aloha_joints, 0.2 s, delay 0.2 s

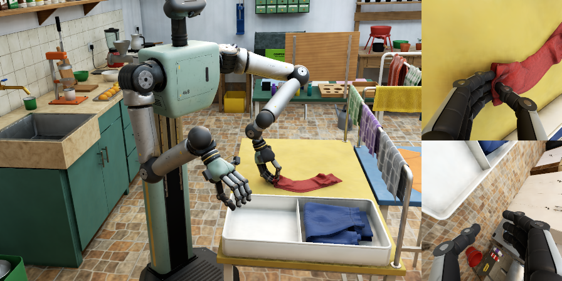R joints 7 5 -6 125 39 -90 -32, 579 -263 222, 66 0 -75, 75 0 66, 40, tips 0 -30 145, 23 28 147, 0 28 147, -23 28 147. L joints 72 50 -125 130 -56 -64 -1, 342 255 22, 39 13 -91, 87 26 41, 3, tips 0 14 147, 23 -4 147, 0 -7 149, -23 -2 148. Torso joints 815. Base. Camera 1299 -1078 869, -66 65 -37, 71 70 -4
[1.255, 0.866, -2.187, 2.275, -0.973, -1.113, -0.018, 0.02, 0.000, 0.014, 0.147, 0.023, -0.004, 0.147, 0.000, -0.007, 0.149, -0.023, -0.002, 0.148, 0.123, 0.080, -0.109, 2.182, 0.689, -1.572, -0.554, 0.32, 0.000, -0.030, 0.145, 0.023, 0.028, 0.147, 0.000, 0.028, 0.147, -0.023, 0.028, 0.147, 0.815, 0.000, 0.000, 0.000]

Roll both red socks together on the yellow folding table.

[1.267, 0.872, -2.176, 2.277, -0.990, -1.073, -0.014, 0.00, 0.000, 0.000, 0.141, 0.023, 0.000, 0.144, 0.000, 0.003, 0.145, -0.023, 0.004, 0.144, 0.123, 0.080, -0.109, 2.182, 0.689, -1.572, -0.554, 0.32, 0.000, -0.030, 0.145, 0.023, 0.028, 0.147, 0.000, 0.028, 0.147, -0.023, 0.027, 0.146, 0.815, 0.000, 0.000, 0.000]
